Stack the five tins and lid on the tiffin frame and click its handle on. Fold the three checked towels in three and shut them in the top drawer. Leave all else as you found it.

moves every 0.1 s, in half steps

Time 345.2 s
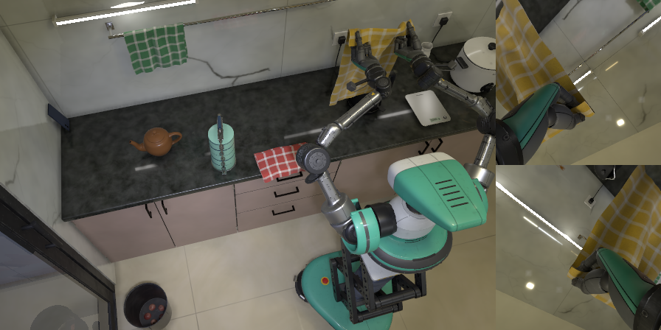C558 R643736539480438576484579560000t515542625i521552626m505550625r490543556l478542551e724784467 L595736526481438576515422440000t514459625i521450626m506452626r490457556l478458551e554775424

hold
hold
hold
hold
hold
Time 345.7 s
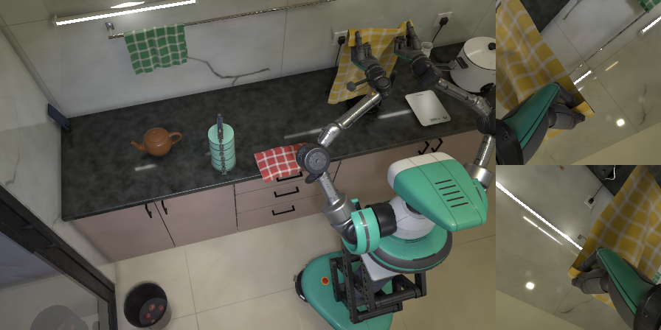C558 R643736539480438576484579560000t515542625i521552626m505550625r490543556l478542551e724784467 L595736526481438576515422440000t514459625i521450626m506452626r490457556l478458551e554775424

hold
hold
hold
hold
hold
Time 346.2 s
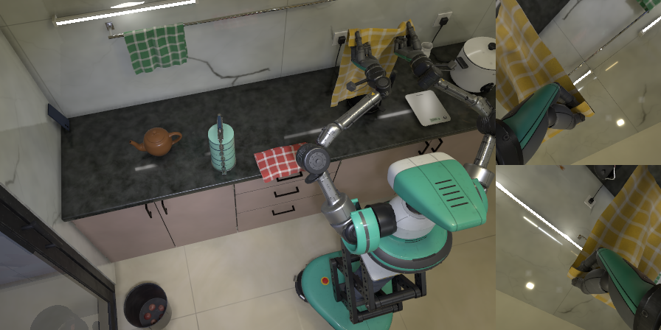C558 R643736539480438576484579560000t515542625i521552626m505550625r490543556l478542551e724784467 L595736526481438576515422440000t514459625i521450626m506452626r490457556l478458551e554775424

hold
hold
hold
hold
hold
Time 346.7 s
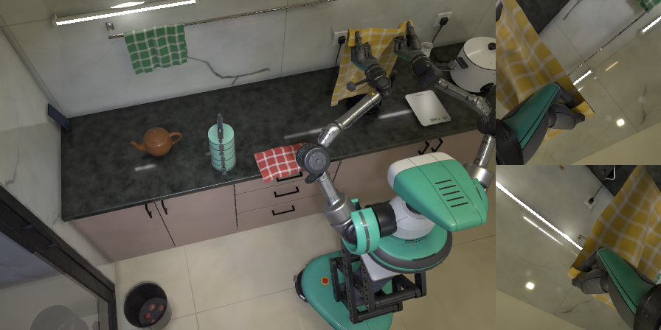C558 R643736539480438576484579560000t515542625i521552626m505550625r490543556l478542551e724784467 L595736526481438576515422440000t514459625i521450626m506452626r490457556l478458551e554775424

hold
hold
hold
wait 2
R500506500 L500506500
R499514503497500499500 L499514503497500499500
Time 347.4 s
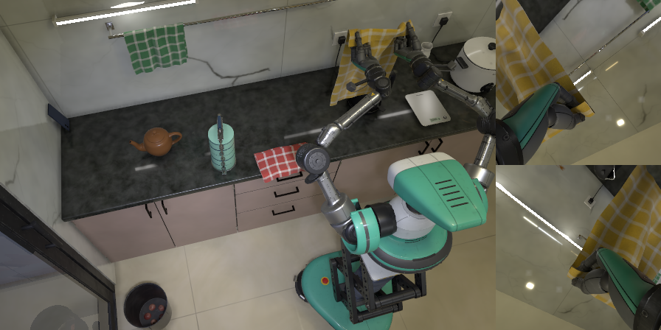C558 R643737539480438576484579560000t515542625i521552626m505550625r490543556l478542551e724784467 L595737526481438576515421440000t514459625i521450626m506452626r490457556l478458551e554775424

R498526505 L498524505
R498534505495500498500 L498534505495500498500
R497546508493500499500 L497546508493500499500
R496552509493500499500 L496552509492500497500
R494558510492500497500 L495558512492500497500
